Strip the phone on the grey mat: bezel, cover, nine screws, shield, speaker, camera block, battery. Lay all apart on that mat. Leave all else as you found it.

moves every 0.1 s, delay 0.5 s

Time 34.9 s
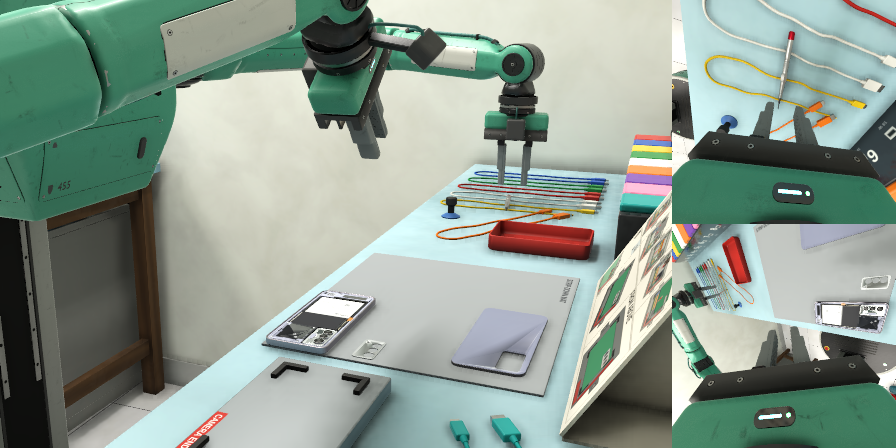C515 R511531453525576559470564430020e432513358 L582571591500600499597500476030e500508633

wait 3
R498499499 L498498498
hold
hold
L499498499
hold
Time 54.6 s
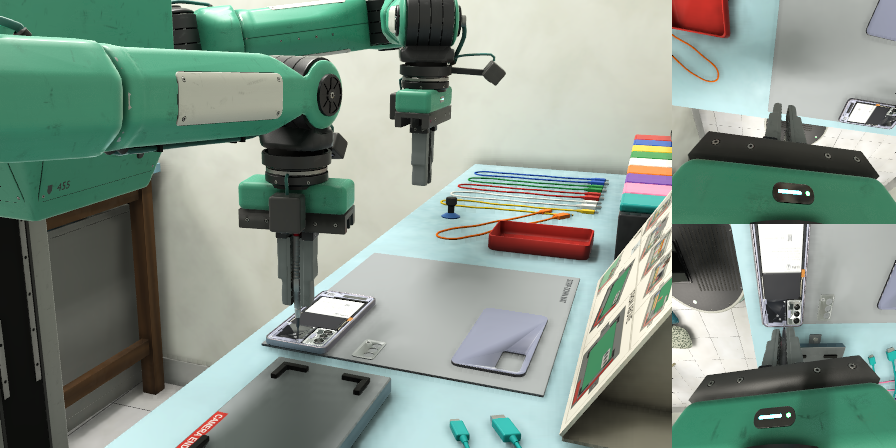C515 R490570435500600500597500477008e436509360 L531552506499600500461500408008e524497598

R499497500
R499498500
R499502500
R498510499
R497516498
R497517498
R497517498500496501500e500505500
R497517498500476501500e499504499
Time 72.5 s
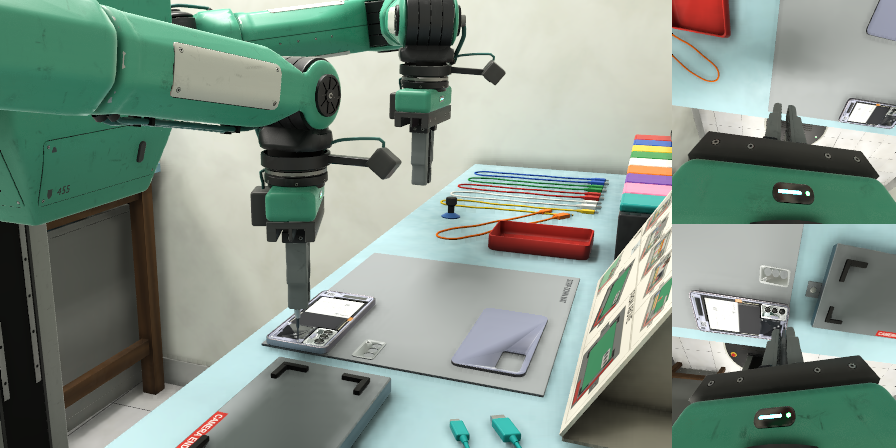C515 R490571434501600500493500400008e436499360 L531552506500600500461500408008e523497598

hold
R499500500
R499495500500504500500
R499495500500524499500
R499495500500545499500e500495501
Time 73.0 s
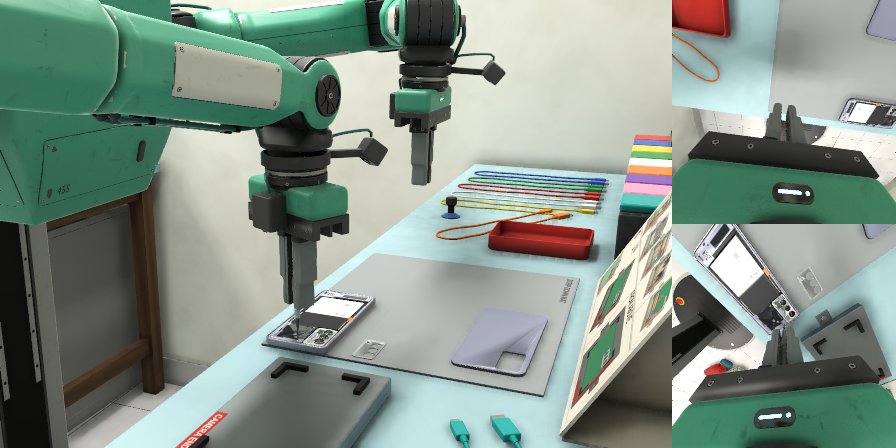C515 R490571434500600500564500424008e436499361 L531552506500600500461500408008e523497598

R499497499500557500500e500497500
R499498499501559500500
R499499499501560500500e500499500
R499499499500560500500
R499498500500560500500
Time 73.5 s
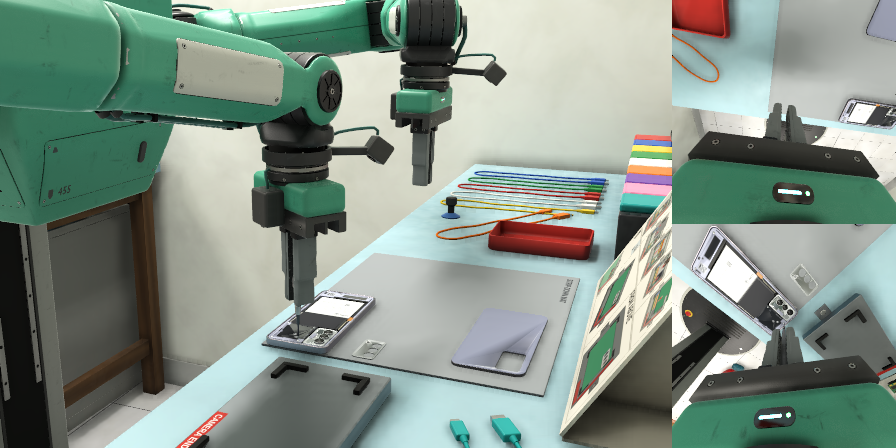C515 R490569434500600500546500411008e436498361 L531552506499600500461500408008e523497598

R498498500500560500500e500496501
R498498500501560500500
R498498500500560500500
R498499500500559500500
R498499500500559499500e501498501
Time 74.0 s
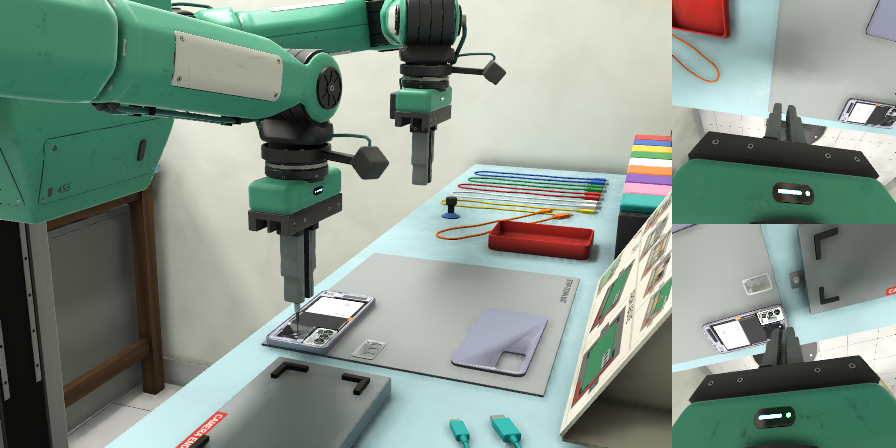C515 R490569434500600500445500417008e436497361 L531552506500600500461500408008e523497598

R498499501500560499500
R498499501500560500500e501496501
R498500501501560500500
R498499501500556500500
R498499501500536500500
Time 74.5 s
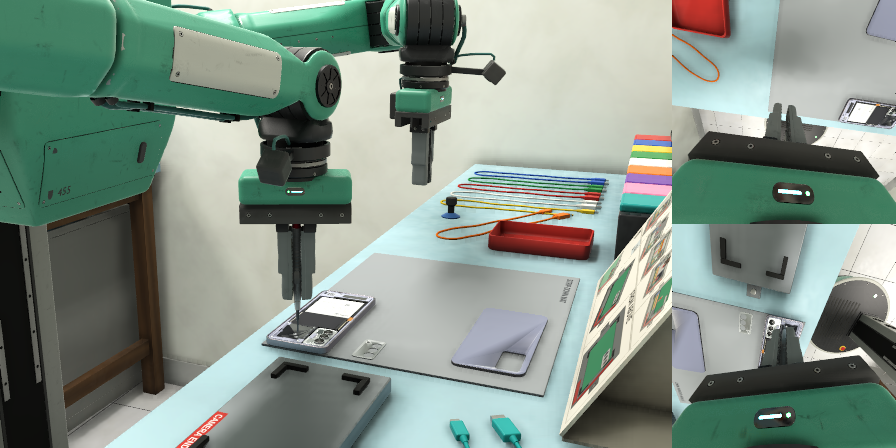C515 R490568433499600500400499498008e435496361 L531552506499600500461500408008e523497598

R499499501500514500500
hold
hold
hold
hold
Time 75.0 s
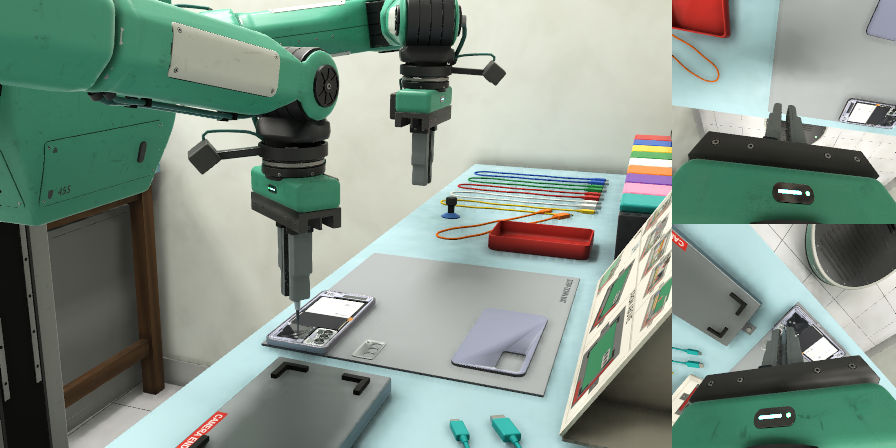C515 R489568434499600500455500590008e435494361 L531552506499600500461500408008e523497598

hold
R499502499e500498500
R499505498500501500500
R499506499
R498505500
R498505500
R498505499500496500500
R499506499500478500500
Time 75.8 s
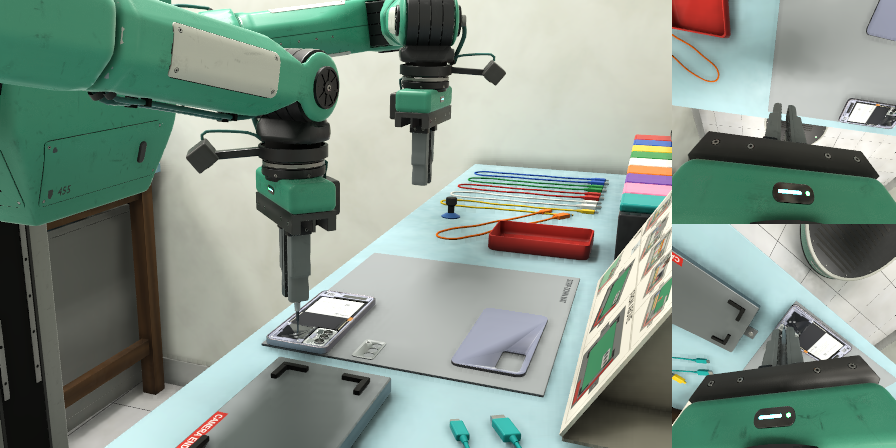C515 R489569434499600500460500592008e435494361 L531552506499600500461500408008e523497598

R499505499500458500500
R499505499499446500500e502503501
R499505499499444500500e502502501
R499504499499444501500e502505500
R499504499500444501500e501505500
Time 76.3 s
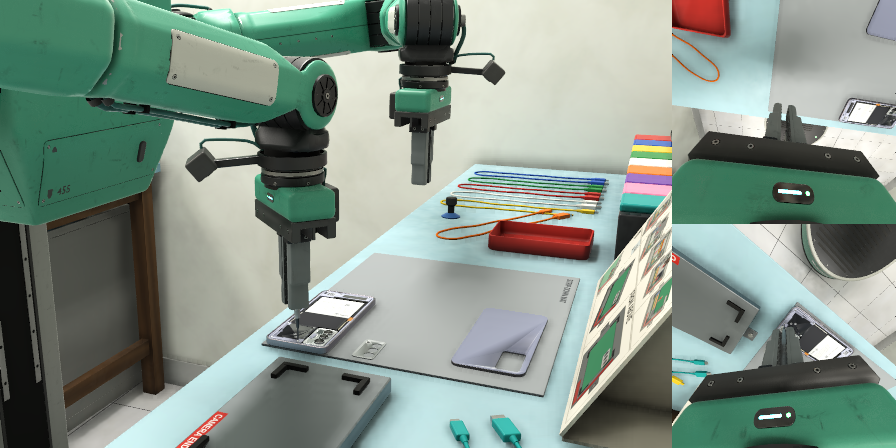C515 R489570433500600500456500590008e435495361 L531552506500600500461500408008e523497598

R499504499500444501500e501504500
R499503500499444501500e502504500
R499503500499443501500
R499503500500443500500e502505501
R499503500500444500500
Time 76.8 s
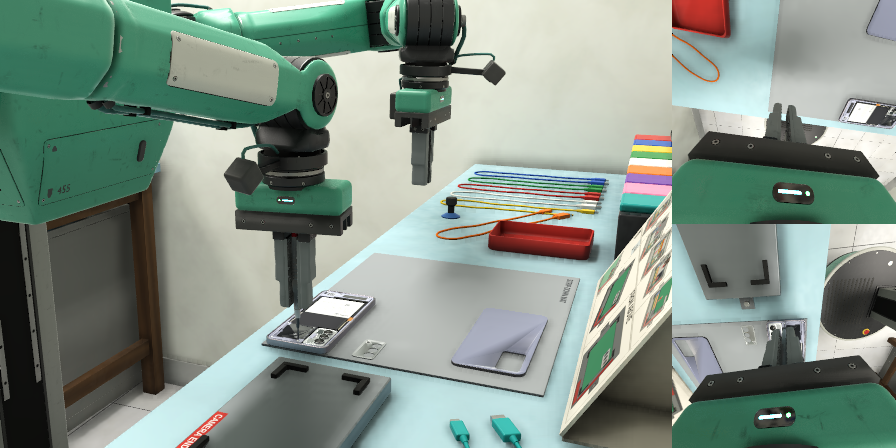C515 R489570433501600499404501527008e435495361 L531552506500600500461500408008e523497598

R499503500499444500500
R499503501499444501500e503504501
R499503501499445501500
R499499501500452500500e501499501
R499496501500462500500
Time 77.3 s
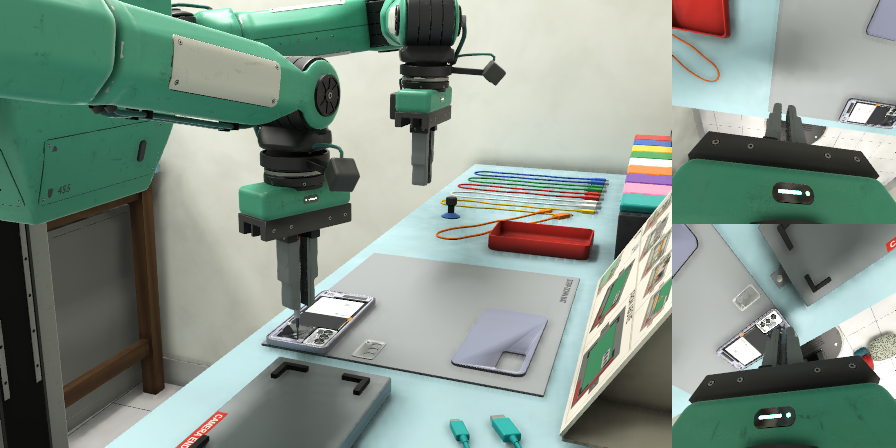C515 R490570433501600500432501427008e435496361 L531552506499600500461500408008e523497598

R499496500500478500500
R499497500
hold
hold
R498498500500524500500
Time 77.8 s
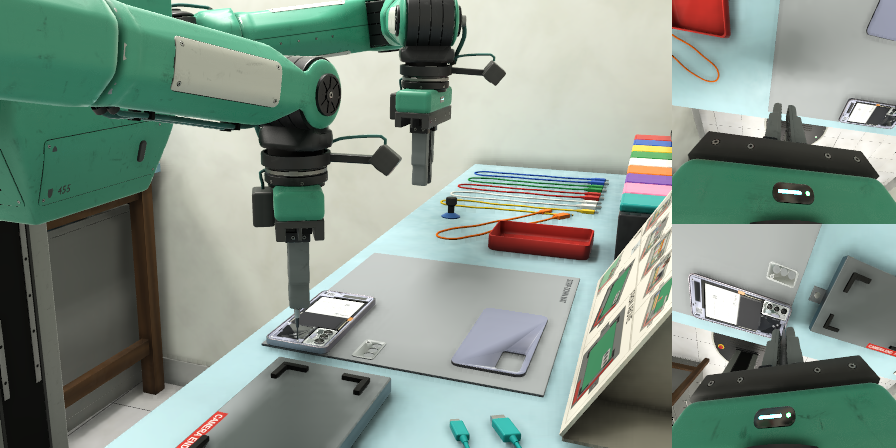C515 R490570434500600500517500401008e436497361 L531552506499600500461500408008e523497598

R497497500500548500500
R495496501500559500500e499495500
R493495502500559500500e499494500
R491495503500560500500e498496499
R490497503501560500500e498496500
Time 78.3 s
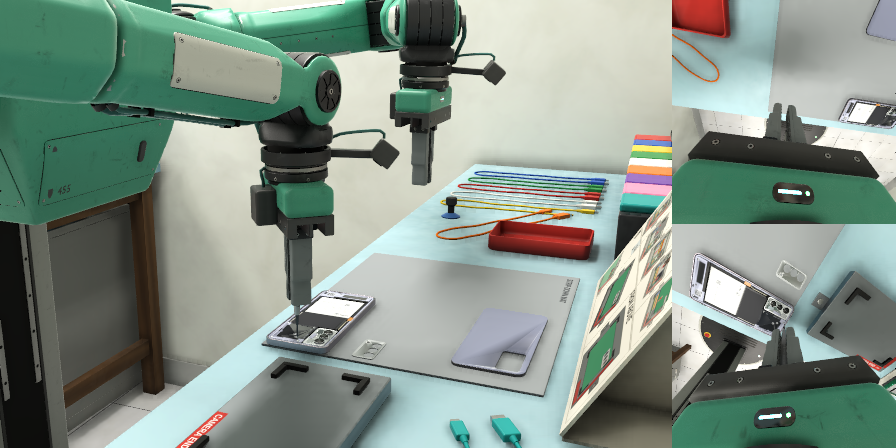C515 R490569434500600500527500404008e435496361 L531552506500600500461500408008e523497598

R490499503501560500500
R490499503501560500500
R490500503500560500500e499498500
R491501503500560500500e500497501
R493501504500560500500e502498502
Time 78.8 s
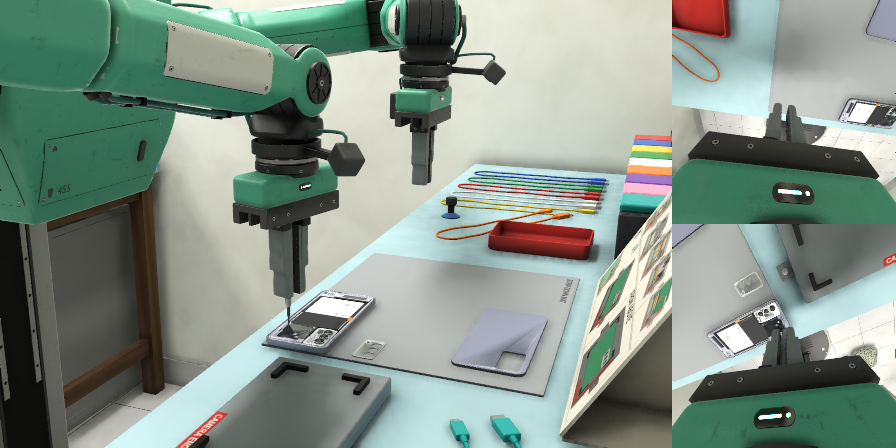C515 R488568434500600499438500422008e435494361 L531552506500600500461500408008e523497598

R495501503500560500500e501499500
R497500501500560500500e501498501
R498500501500561500500
R498499501500561500500
R499499501500560499500e501497501
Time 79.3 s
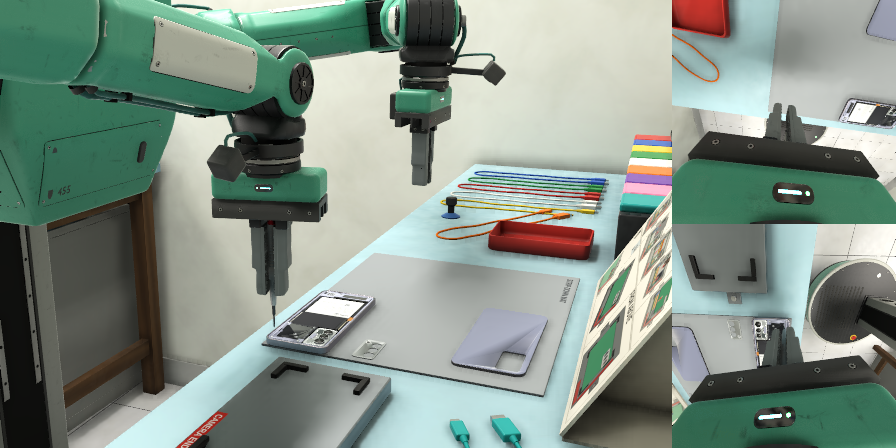C515 R483568436500600500402500517008e434493360 L531552506499600500461500408008e523497598

R499499501500560499500
R499499502500560500500
R499500502501560500500e502497502
R500500501500560500500
R500499501500560500500
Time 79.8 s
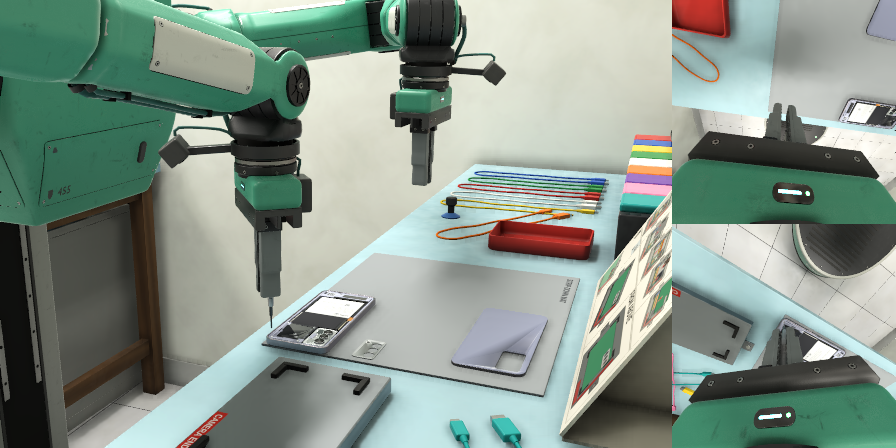C515 R482568437499600500480500598008e434492361 L531552506499600500461500408008e523497598

R500499501500560500500e502497502
R500499500500560500500
R500499500500556500500
R500499500500536500500
R500499500500514500500
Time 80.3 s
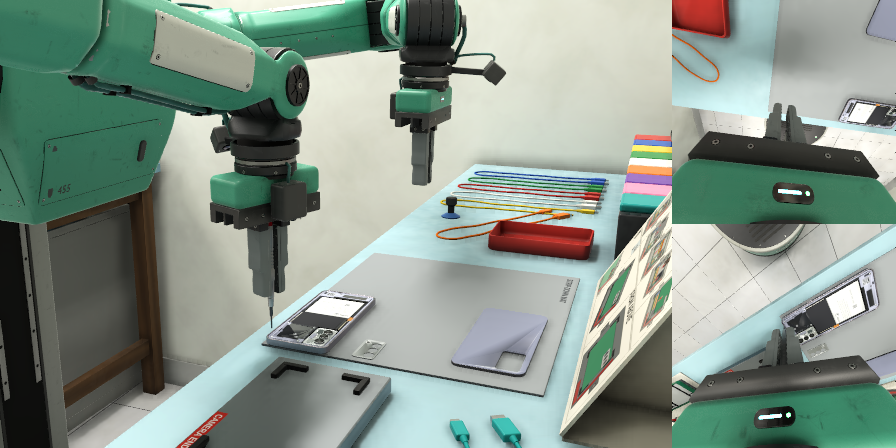C515 R482568437500600500577500564008e434490361 L531552506500600500461500408008e523497598

hold
hold
hold
hold
R499499500500501499500
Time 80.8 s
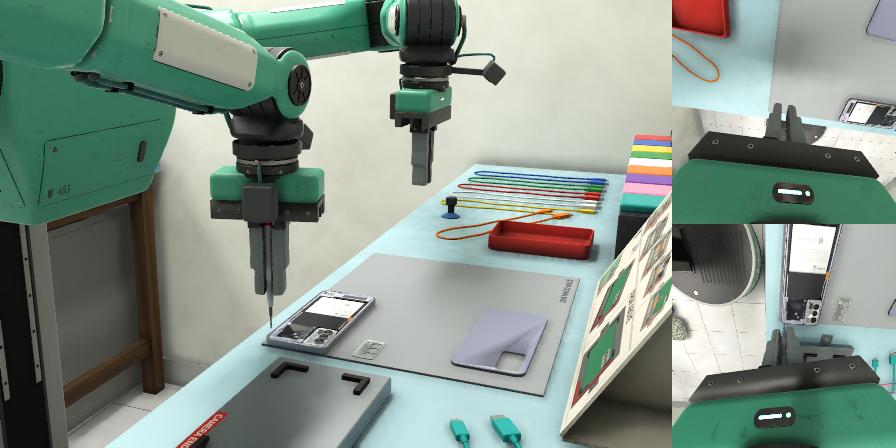C515 R482568437500600500599500484008e435489362 L531552506499600500461500408008e523497598

hold
R499499500500500500500
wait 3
Re500512497
Re500527495
R499500500e499535493
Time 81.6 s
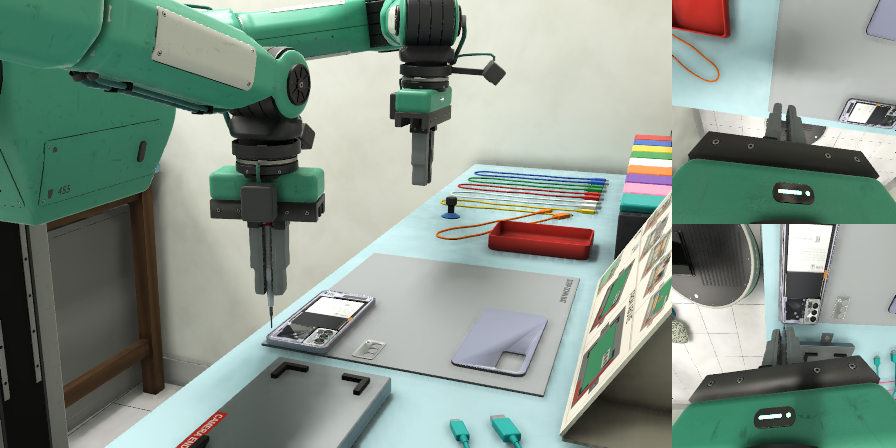C515 R482568437500600500599500483008e434489362 L531552506500600500461500408008e523497598

Re499538494
Re499537496
Re498536497
Re499535499
R499499501e499538500
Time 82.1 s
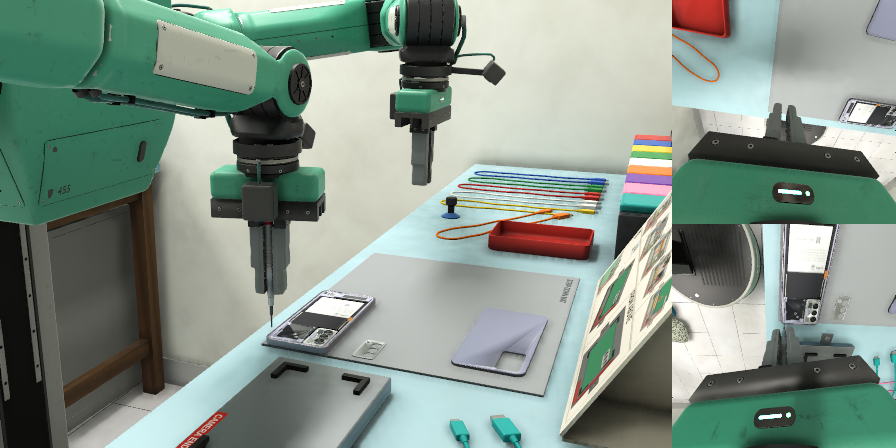C515 R483568437500600500599500484008e434494361 L531552506500600500461500408008e523497598

Re500531502
R499499500
R498500500500500500500
hold
hold
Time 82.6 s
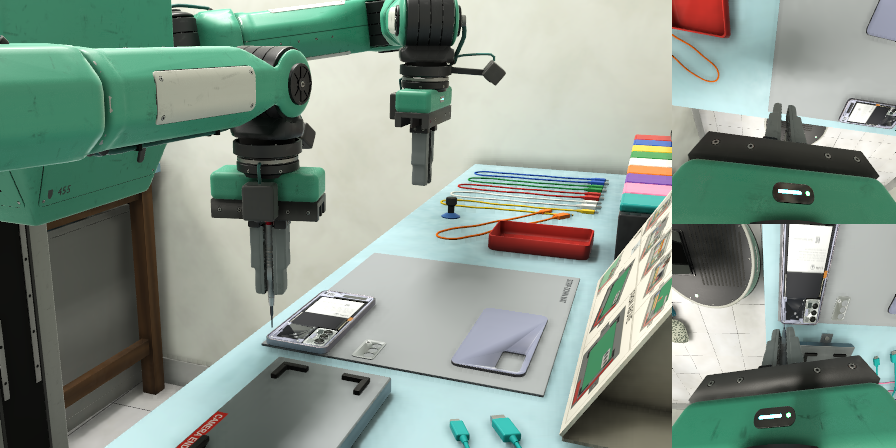C515 R483568437500600500599500483008e434511359 L531553506499600500461500408008e523497598

R500500501
R500502501
R500505501
R499506501
R499506500
R498510499
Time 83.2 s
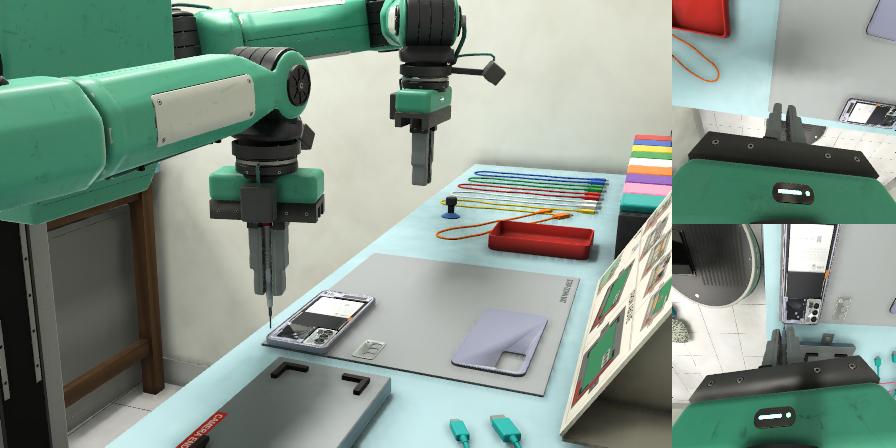C515 R482568437500600500599500483008e433519359 L531552506499600500461500408008e523497598

R497517499
R497518498
R498518498500496501500
R498518498500476502500
R497518498500454502500
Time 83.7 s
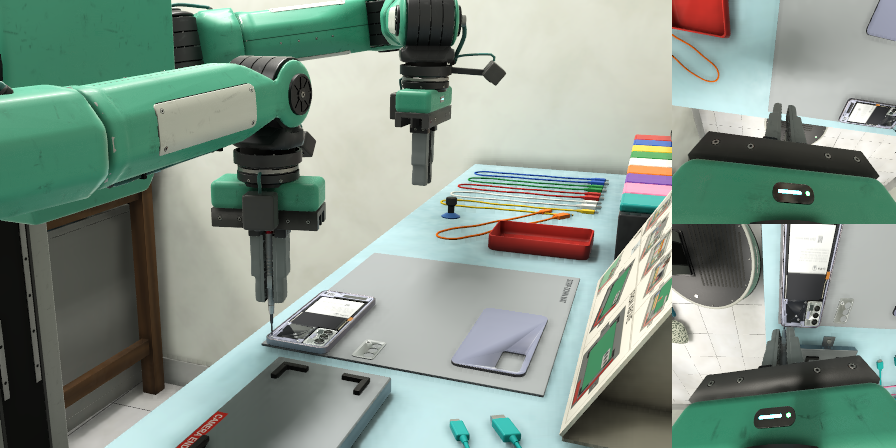C515 R483571438500600500599500483008e434520359 L531552506499600500461500408008e523497598

R497518498500442501500
R497518498499439501500e499502499
R497518498499438501500e500500500
R497518498500438501500e498502499
R497518498500438501500e497503498
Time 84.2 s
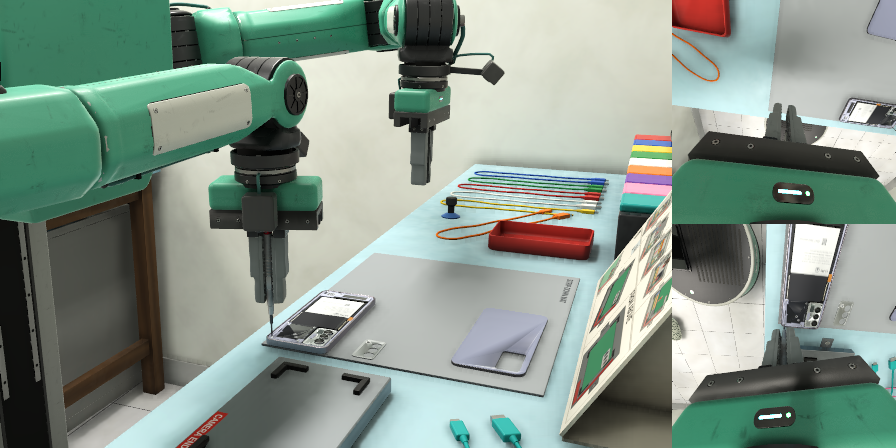C515 R482571438501600500599499488008e433520359 L530552506500600500461500408008e524497597

R498517498500438501500
R498516498500438501500
R499514498500438501500
R499512499500439501500
R499510499500439501500e500500500
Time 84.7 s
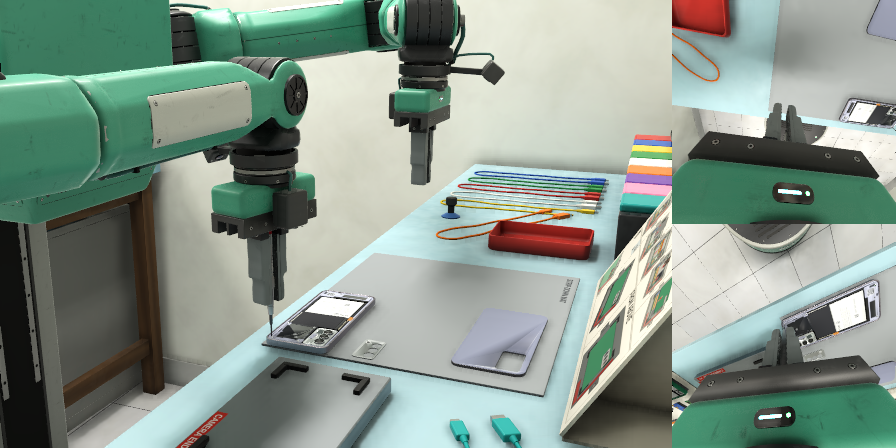C515 R482571437500600500553500585008e433517359 L530552506500600500461500408008e524497597

R500508500500438500500e501497501
R500506500500438500500e500498500
R500506500500439500500
R500506500500439501500
R499506500500439501500
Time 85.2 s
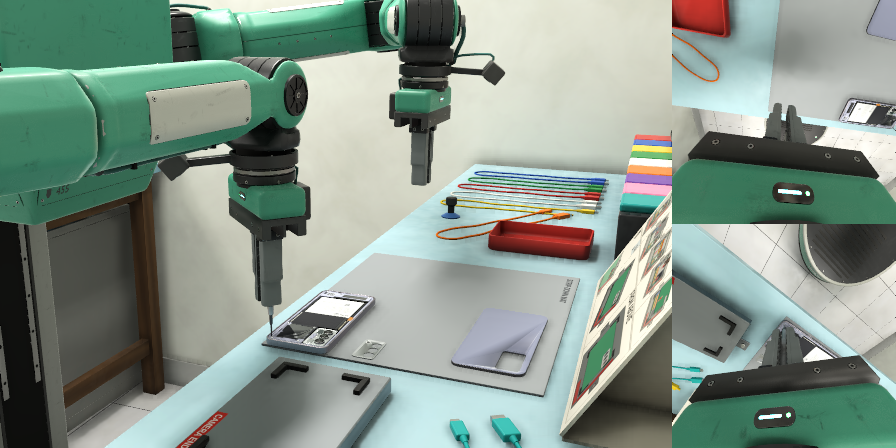C515 R482571436500600499449501586008e433516358 L530552506500600500461500408008e524498597

R499506501500438501500e501498500
R499506501500438500500e501499501
R499506501500439501500e501499500
R499506501500439501500e501500500
R499506501500439501500e501501501
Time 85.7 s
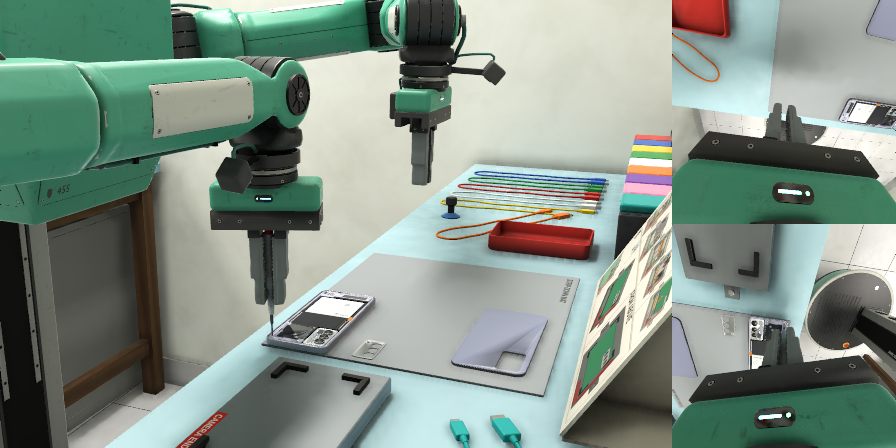C515 R482571436501600499400501506008e433513358 L531552506500600500461500408008e523497598

R499506501500438500500e501502501
R498506501500438500500e501501501
R498506501500439500500e501503501
R498506501499443501500e503501502
R498506501500463501500
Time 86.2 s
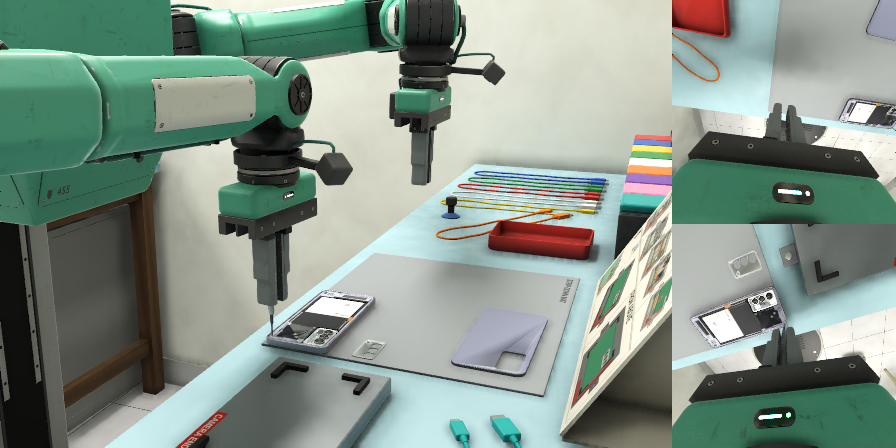C515 R483571437501600500458500409008e433511359 L531552506500600500461500408008e523498598

R498506500500485500500
hold
hold
R499500500
R499495500500504501500
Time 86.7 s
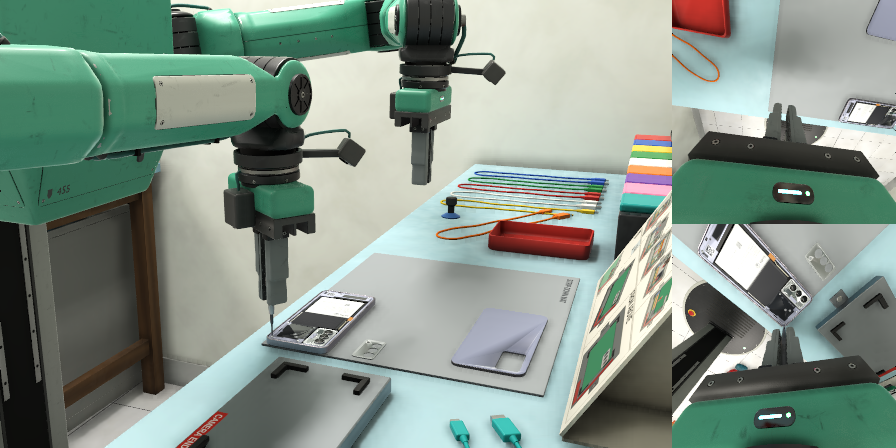C515 R483571437500600500560500420008e434510359 L531552506500600500461500408008e523497598

R500495500500524500500
R500496500500546500500
R499498500501557500500e500500500
R499498499501560500500
R499498498500561500500
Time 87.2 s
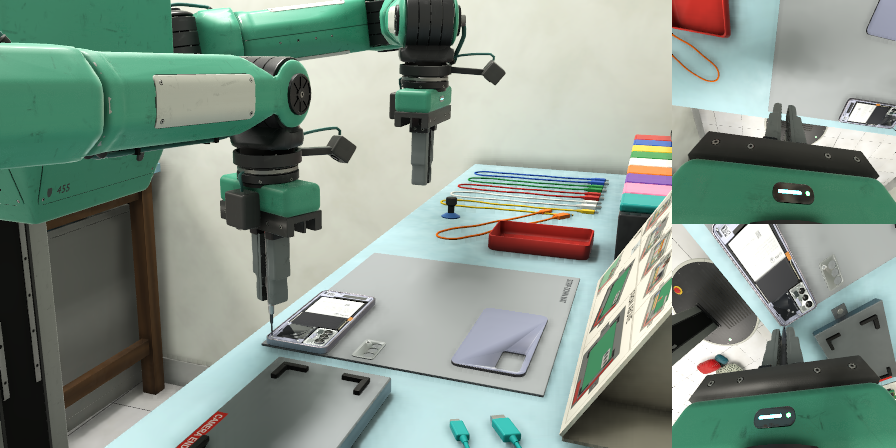C515 R483570437501600500570500428008e434510359 L531552506500600500461500408008e523497598

R498498499500561500500
R498499499500560500500e500500500
R498498500500560500500
R498498500500560500500
R498499500501561500500
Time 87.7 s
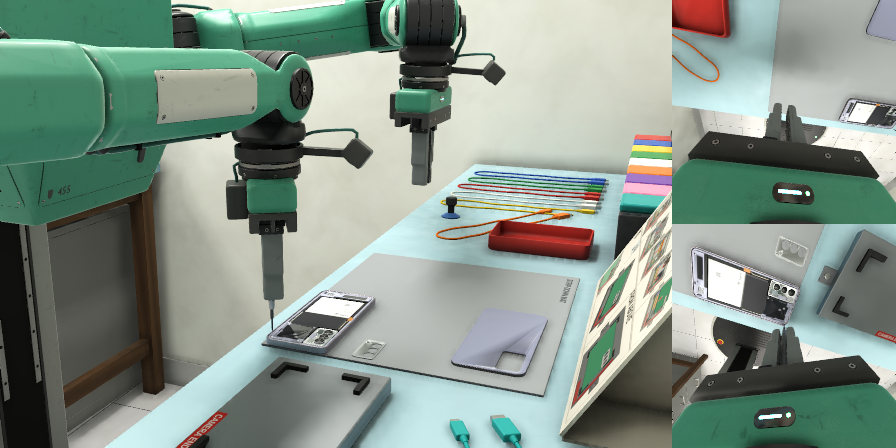C515 R483569437500600500501500400008e434510359 L531552506499600500461500408008e523497598

R498499500501561499500e498501499
R498499500500561500500
R498499500500560500500
R498500501500560500500e501500500
R498499501500561500500
